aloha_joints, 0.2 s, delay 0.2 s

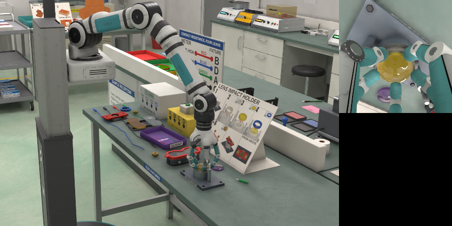R joints 58 66 75 0 38 -137, 387 -530 66, 0 0 -100, 19 98 0, 46, tips 0 -29 146, 28 -9 146, 18 25 146, -19 26 146, -30 -10 146. Torso joints 855. Base. Camera -374 -2093 861, 35 88 -32, 93 -36 2
[1.018, 1.151, 1.317, 0.000, 0.670, -2.399, 0.29, 0.000, -0.029, 0.146, 0.028, -0.009, 0.146, 0.018, 0.025, 0.146, -0.019, 0.026, 0.146, -0.030, -0.010, 0.146, 0.855, 0.000, 0.000, 0.000]

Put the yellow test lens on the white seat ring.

[1.019, 1.151, 1.318, 0.000, 0.670, -2.401, 0.30, 0.000, -0.030, 0.146, 0.029, -0.009, 0.146, 0.018, 0.026, 0.146, -0.019, 0.027, 0.147, -0.031, -0.010, 0.147, 0.855, 0.000, 0.000, 0.000]
